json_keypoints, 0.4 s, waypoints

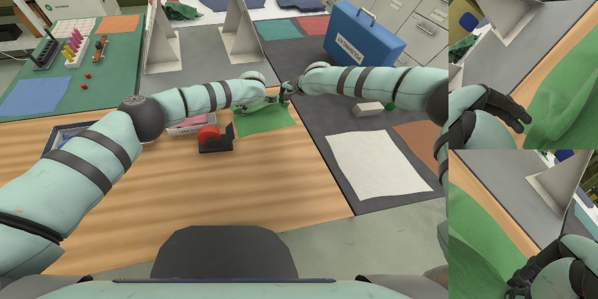R 659 -240 862, 1 0 -100, 98 22 1, 0, tips 13 31 105, 18 40 105, 5 40 105. L 611 -68 870, 1 0 -100, -98 -20 -1, 39, tips 12 -13 104, 18 -65 106, 4 -63 106. Base. Head 0 52. Camera 134 -2 1351, 51 0 -86, 0 -100 0
{"right": {"points": [657.3, -240.3, 981.6, 649.1, -242.0, 861.5, 668.6, -237.6, 861.7], "thumb": [12.6, 31.2, 104.9], "index": [18.3, 40.4, 105.0], "middle": [5.2, 40.2, 105.3]}, "left": {"points": [608.8, -67.9, 989.5, 581.8, -73.6, 869.1, 639.3, -61.9, 870.0], "thumb": [12.4, -13.0, 104.3], "index": [18.2, -65.1, 106.1], "middle": [3.5, -63.5, 105.5]}, "base": [0.0, 0.0, 0.000], "head": [-0.001, 0.900]}

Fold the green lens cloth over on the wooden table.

{"right": {"points": [658.7, -239.8, 980.7, 649.6, -242.2, 860.7, 669.1, -237.7, 860.8], "thumb": [15.4, 55.4, 94.0], "index": [15.8, 25.7, 97.6], "middle": [4.3, 33.1, 101.5]}, "left": {"points": [612.1, -65.3, 995.6, 580.0, -73.2, 875.6, 644.8, -59.8, 875.6], "thumb": [12.5, -9.9, 104.0], "index": [18.2, -68.4, 105.8], "middle": [3.1, -68.8, 104.9]}, "base": [-0.1, -0.2, 0.000], "head": [0.003, 0.889]}
